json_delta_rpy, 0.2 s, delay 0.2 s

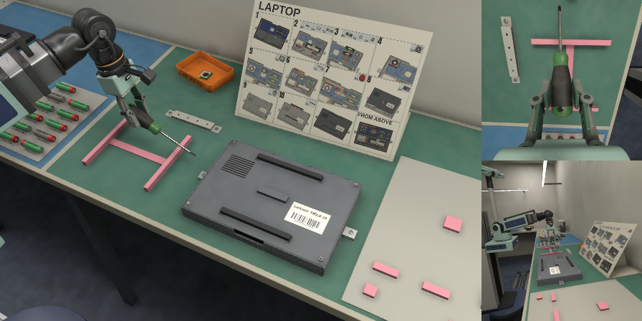R 516 -230 116, 3 -20 -98, -100 -4 -2, 32. Base. Camera -59 -847 820, 58 35 -74, 46 -88 -6

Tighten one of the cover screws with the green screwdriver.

{"arm": {"position": {"x": -17.8, "y": -22.6, "z": -2.9}, "rotation": {"roll": 2.4, "pitch": 0.3, "yaw": -0.9}, "grip": 0.28}}
